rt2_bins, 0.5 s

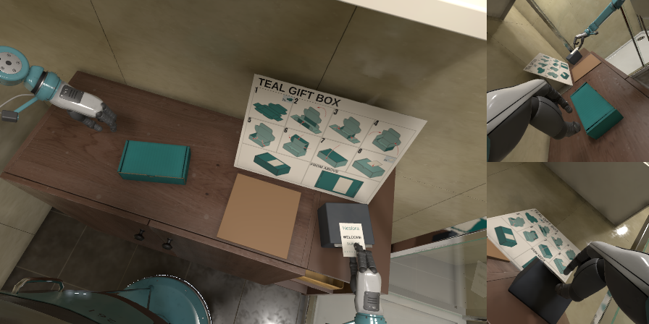R 400 -501 81, 83 11 -54, 53 14 84, 12, tips 15 27 124, 15 66 126, 6 43 74. L 500 194 156, 4 -17 -99, -19 97 -17, 12, tips 15 -27 125, 16 -66 125, 7 -44 74. Base. Camera 211 -199 797, 43 5 -90, 28 -96 8

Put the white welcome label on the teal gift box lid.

0 128 127 128 128 128 128 245 128 133 128 128 124 128 128 128 128 128 128 128 128 128 128 223 128 128 128 128 128 128 128 128 128 128 128 128
